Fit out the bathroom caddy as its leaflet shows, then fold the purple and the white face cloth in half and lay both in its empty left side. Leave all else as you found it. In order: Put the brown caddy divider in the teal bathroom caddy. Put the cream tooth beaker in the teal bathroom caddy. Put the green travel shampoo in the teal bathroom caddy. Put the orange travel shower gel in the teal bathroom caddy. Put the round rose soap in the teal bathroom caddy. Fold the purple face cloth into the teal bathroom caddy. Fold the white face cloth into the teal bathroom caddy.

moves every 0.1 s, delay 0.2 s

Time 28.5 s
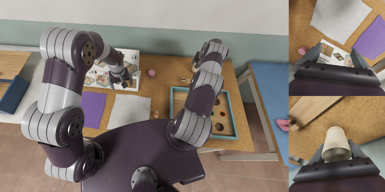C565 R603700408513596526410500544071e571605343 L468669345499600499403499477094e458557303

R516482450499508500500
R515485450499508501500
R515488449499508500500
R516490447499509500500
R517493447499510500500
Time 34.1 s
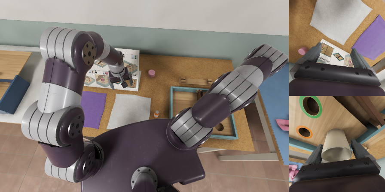C565 R624705341522596517437500578087e594584316 L468669346499600499403499477094e458557304

R498489498 L486499497501498500500
R498478498 L472499494501496500500
R498469498 L457499492501494499500
R497466496 L448499490502492500493
R491467488498500502500 L443500490502491500500
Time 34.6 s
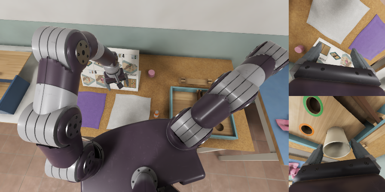C565 R624700340522596517437500578087e592580315 L460669345500600500404500473094e455556303

R484472478497500504500 L442499490502491501490
R476479467496500505500 L442499489502491501500
R470485459495500506500 L442499490502491502491
R467489456495500507500 L442499490501491502500
R466490454495500507500e498481483 L441499490501491502492e483501496
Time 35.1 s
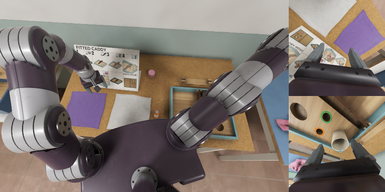C565 R618686332518597514438501578087e587565309 L435669341501600503409502460079e439553300

R466491454495500507500e496483481 L441500489502491502500e470503492
R467491454495500507500e493486478 L441499489502491502497e470504492
R467491455495500507500 L440499489501491502500e470506492
R469491459495500506500 L441499490501491503500e472505495
R475493467496500505500 L441499490502491503500e472507494
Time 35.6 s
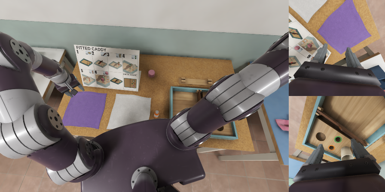C565 R599681308507600505437501578087e584555300 L402669336498600506417502444059e423555296

R483495477497500504500 L441500490501491503500
R491497488 L441499490501491503500
L442499491501491503500
L442499490501491503500
L441499490501491503500
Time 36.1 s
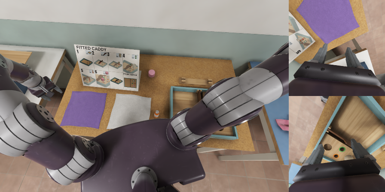C565 R589678296500600500437500578087e581551292 L372669332494600508427501432059e408559293

L442499490501491502500
L446498491501492502500
L457499492501493502500
L470499494501495502500
L485499497
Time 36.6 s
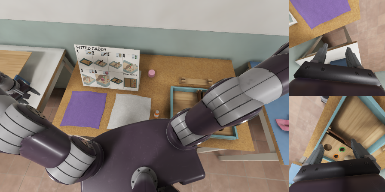C565 R589678296500600500437500578087e581551292 L343669328491599508438501421059e394568290

hold
L499498500
R501500499 L500499500500500501500
hold
B502503494
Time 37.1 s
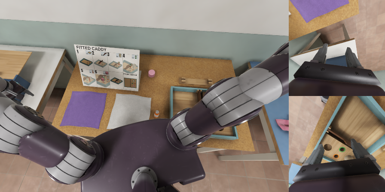C565 R589678296500600500437500578087e581551292 L337669327489599508441500419059e390571289

B507509482
B512516469
L497501501 B516521458
B521526447
B525531437
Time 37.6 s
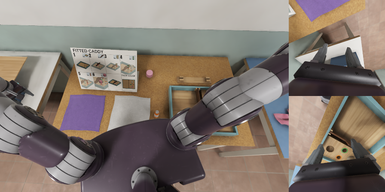C565 R589678296500600500437500578087e580551293 L337668327488599509441500419059e389571290

B528535429
B530537424
B532538421
B532538420
B531538422
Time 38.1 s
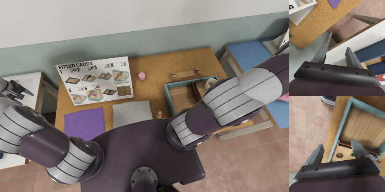C565 R589678296500600500437500578087e583551294 L337668327489599508441500419059e392571286

B530536425
B528533431
B524530439
B520525449
B515520460
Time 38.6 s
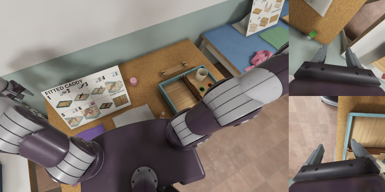C565 R590678296500600500437500578087e582551292 L338669327489599508441500419059e391571289

B510514472
B505507485
hold
hold
hold
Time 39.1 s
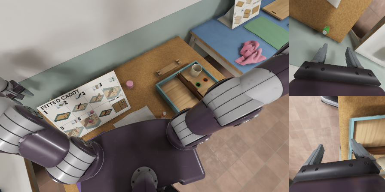C565 R590678296500600500437500578087e583551292 L338669327489599508441500419059e391571289

hold
hold
hold
hold
hold
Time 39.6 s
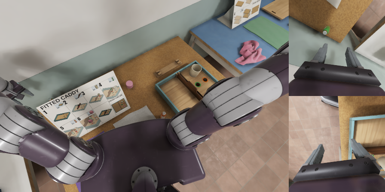C565 R590678296500600500437500578087e581551292 L337669327489599508441500419059e391571289

L500506505
L499516512500501500500
L498526519500502500500
L497531523500503500500
L498534523500503500500
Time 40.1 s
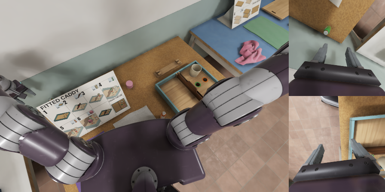C565 R589678296500600500437500578087e581551292 L337673330489599508440500420059e389574291

L498534520501503501500
L500528513501502501500
L500519505
L500509500
hold
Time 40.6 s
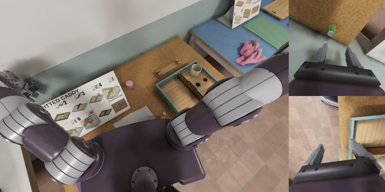C565 R589678296500600500437500578087e581551292 L336689340489599508437500423059e387591298

hold
hold
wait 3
L501498499
hold
hold
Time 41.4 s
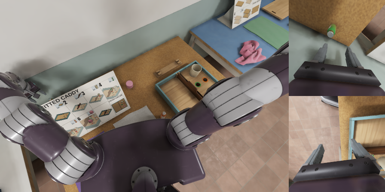C565 R589678296500600500437500578087e581551292 L336691340489599509437500423059e386593299

hold
L510504500
L520510500
L525517501
L523523501
L515527500
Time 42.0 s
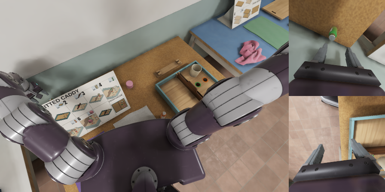C565 R590678296500600500437500578087e581551292 L340693340489599509437500423059e388592299

L506529500
L500525500
L500520499
L500510498
L500503499
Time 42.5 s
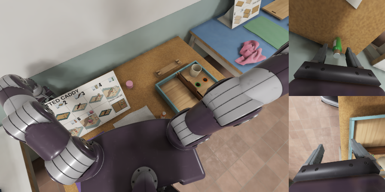C565 R589678296500600500437500578087e581551292 L346707341489599509437500423059e389600302

L500499499
hold
L500499499500500500460
L500499499500500500460
L500499499500500500460
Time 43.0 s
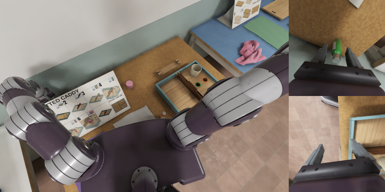C565 R589678296500600500437500578087e581551292 L346710340489599509437500423059e389603302

L501499499500500500472
hold
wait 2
L500487499
L501473499
L501458500
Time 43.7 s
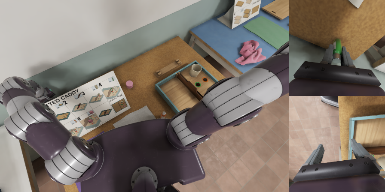C565 R589678296500600500437500578087e581551292 L346710340489599509437500423028e389603302

L505451500500501499500
L511447503500503499500
L520450507500505499500
L531458511500507499500
L540467515500509499500
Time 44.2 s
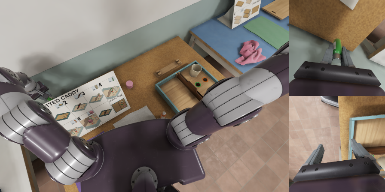C565 R590678296500600500437500578087e581551292 L348690341489599510435500424028e392585300

L548477517500510499500
L552485519500512499500
L553491520500513499500
L553493520500513499500
L553494519500513499500
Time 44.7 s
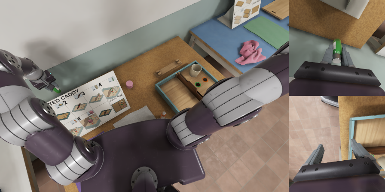C565 R589678296500600500437500578087e581551292 L369674349491599511424500435028e405569302

L553494519500513499500
L553494519500514499500
L554494519500514500500
L553494519500514500500
L553494520500514499500
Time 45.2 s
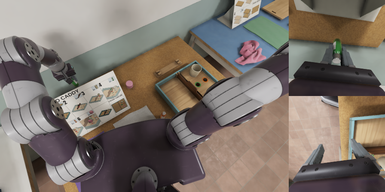C565 R589678296500600500437500578087e581551292 L396671359494599513411500455028e420565306

L554493520500514499500
L553494519500514499500
L552494519500514499500
L552494519501513499500
L553493519501513499500
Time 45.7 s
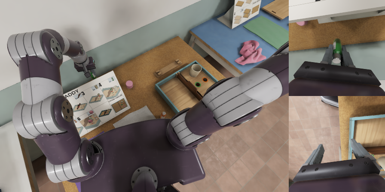C565 R589678296500600500437500578087e581551292 L423669369497599513402499478028e434564311

L554493519501513499500
L554494517500513499500
L553495515500512499500
L554497510501512499500
L555500502501512499500
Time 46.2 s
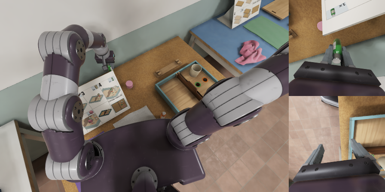C565 R589678296500600500437500578087e581551292 L448666378500599514400500499028e448567315

L554503492500512499500
L553506484500512499500
L549509476500512499500
L546511470500512500500
L543513467500512500500
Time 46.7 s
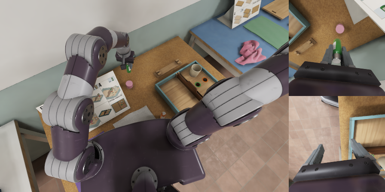C565 R589678296500600500437500578087e580551292 L479667378503599513403500523028e462570315

L542514465500512499500
L541514464500512499500
L540513464500512499500
L539514465500512500500
L536516469500511500500
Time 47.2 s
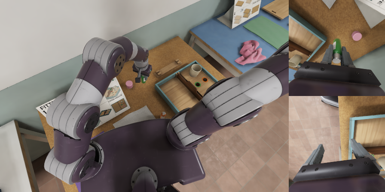C565 R589678296500600500437500578087e580551292 L501674362506599513410500543028e475569308

L524519478499508499500
L511518489499504499500
L502512496
hold
hold
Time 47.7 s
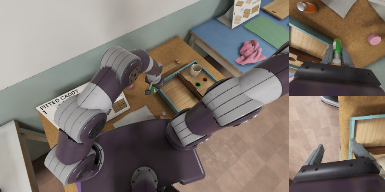C565 R589678296500600500437500578087e580551292 L516683349508599511418500557028e484574305

hold
hold
hold
hold
hold
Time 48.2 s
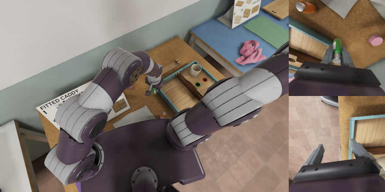C565 R589678296500600500437500578087e580551292 L516684348508599511418500557028e484574305

hold
B499498501
B498492505
B496482510
B493472515
B490464520
B488456524
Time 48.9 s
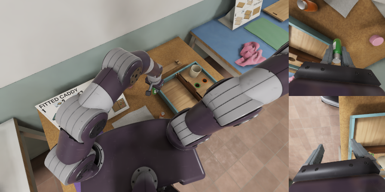C565 R590677296501600500437500578087e581551292 L517684349509599511418501557028e485574305

B487449528
B486443531
B485438534
B485436535
B484434536
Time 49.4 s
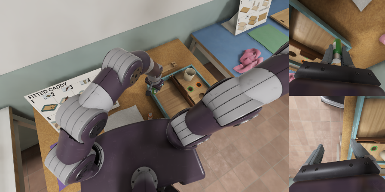C565 R589678296500600500437500578087e578551291 L517684349508599511418500557028e483574305

B484435535
B484436535
B486440533
B487444531
B488450527
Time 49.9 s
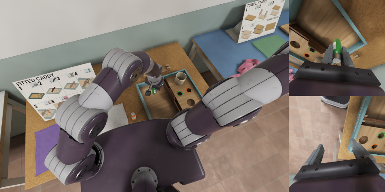C565 R589678296500600500437500578087e577551291 L516684349508599511418500557028e481574305

B489458523
B491466519
B493475514
B496484509
hold
